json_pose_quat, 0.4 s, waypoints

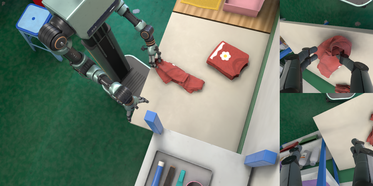R 450 -225 224, 18 0 -98, 0 100 0, 126, tips 0 -75 146, 12 74 147, -12 74 147. L 300 115 54, 49 -31 -82, -19 87 -45, 47, tips 0 33 146, 12 -31 147, -12 -31 147. Base. Camera 875 -337 1695, -31 13 -94, 76 63 -16
{"right": {"position": [0.450, -0.225, 0.224], "rotation": [0.089, 0.000, 0.996, 0.002], "gripper": 0.126, "thumb": [0.000, -0.075, 0.146], "index": [0.012, 0.074, 0.147], "middle": [-0.012, 0.074, 0.147]}, "left": {"position": [0.300, 0.115, 0.054], "rotation": [0.227, -0.149, 0.941, -0.201], "gripper": 0.047, "thumb": [0.000, 0.033, 0.146], "index": [0.012, -0.031, 0.147], "middle": [-0.012, -0.031, 0.147]}, "base": [0.000, 0.000, 0.000]}

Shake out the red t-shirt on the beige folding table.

{"left": {"position": [0.300, 0.115, 0.053], "index": [0.012, -0.032, 0.147]}, "base": [0.000, -0.007, 0.000]}
